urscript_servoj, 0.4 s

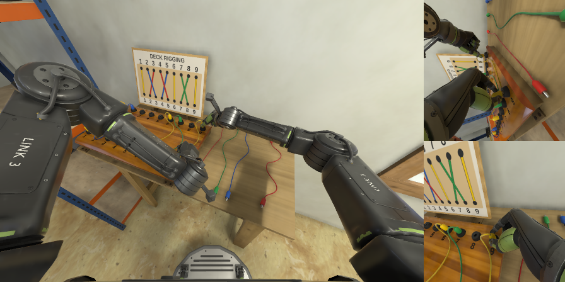R joints 75 19 -84 79 39 -48 115, 646 41 91, 21 70 -68, 92 -38 -10, 2, tips 11 34 124, 17 57 126, 6 45 62, -10 43 56, -22 42 51. L joints 108 13 -127 129 42 -98 77, 429 125 87, 35 69 -63, -88 47 2, 1, tips 18 -35 124, 16 -59 125, 6 -45 63, -10 -43 56, -22 -42 51. Torso joints 415. Base. Head 0 46. Camera 100 -1 526, 70 0 -72, 0 -100 0
servoj([1.3115, 0.3364, -1.4641, 1.3759, 0.6740, -0.8322, 2.0136]) # right
rq_move(249) # right
set_thumb([0.011, 0.034, 0.124]) # right
set_index([0.017, 0.057, 0.126]) # right
set_middle([0.006, 0.045, 0.062]) # right
set_ring([-0.010, 0.043, 0.056]) # right
set_little([-0.022, 0.042, 0.051]) # right
servoj([1.8827, 0.2286, -2.2132, 2.2438, 0.7379, -1.7115, 1.3365]) # left
rq_move(252) # left
set_thumb([0.018, -0.035, 0.124]) # left
set_index([0.016, -0.059, 0.125]) # left
set_middle([0.006, -0.045, 0.063]) # left
set_ring([-0.010, -0.043, 0.056]) # left
set_little([-0.022, -0.042, 0.051]) # left
set_torso([0.415])
set_base([0.000, 0.000, 0.0000])
set_head([-0.0005, 0.8003])

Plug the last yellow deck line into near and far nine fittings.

servoj([1.2769, 0.3316, -1.4545, 1.3874, 0.5891, -0.8590, 2.0930]) # right
rq_move(255) # right
set_thumb([0.020, 0.074, 0.103]) # right
set_index([0.024, 0.019, 0.104]) # right
set_middle([0.006, 0.045, 0.063]) # right
set_ring([-0.011, 0.042, 0.056]) # right
servoj([1.8650, 0.2235, -2.2272, 2.2246, 0.7335, -1.7065, 1.3355]) # left
rq_move(254) # left
set_thumb([0.022, -0.072, 0.105]) # left
set_index([0.023, -0.025, 0.106]) # left
set_middle([0.006, -0.044, 0.063]) # left
set_ring([-0.010, -0.042, 0.056]) # left
set_little([-0.021, -0.041, 0.051]) # left
set_base([0.000, 0.000, -0.0004])
